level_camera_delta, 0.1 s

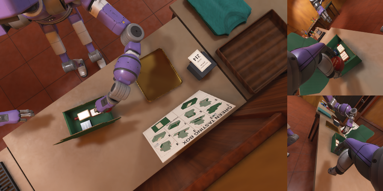R -612 1041 57, 17 98 3, 97 -17 18, 58, tips 15 11 124, 24 83 126, 6 83 125, -10 40 66. L -192 1049 102, 6 99 -16, 94 0 34, 51, tips 15 -15 124, 24 -81 125, 6 -80 125, -10 -42 56. Base. Camera 1179, 0 99 15, 100 0 0

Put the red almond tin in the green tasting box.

R500500500500500500501t500500500i500500500m500500500r500500500 L460506468500497500486t501482497i499509499m500509498r500500501 B500500500
